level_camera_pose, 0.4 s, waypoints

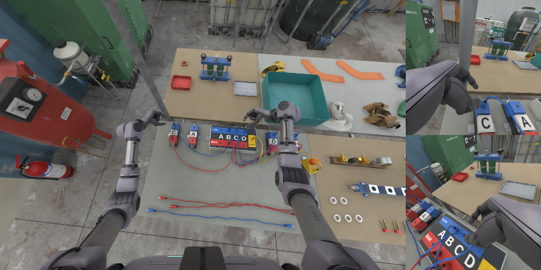R 262 726 364, -61 72 -33, -25 22 94, 14, tips 15 26 125, 22 66 126, 5 44 74, -11 40 66, -27 37 59. L -235 736 379, 67 73 9, 14 0 -99, 12, tips 14 -28 124, 22 -65 126, 5 -44 69, -11 -40 63, -27 -38 57. Base. Head 0 69. Camera 894, 0 93 36, 100 0 0
R565682341439572467475522594014t500500500i500500500m500500500r500500500l500500500 L441684345567573509514500401012t500500500i500500500m500500500r500500500l500500500 B500500500 E500500

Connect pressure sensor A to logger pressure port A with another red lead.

R581677314463590478493521598014l499500500 L428687313527593523517519403012t501501500i500499500m500501505r500500503l500500502
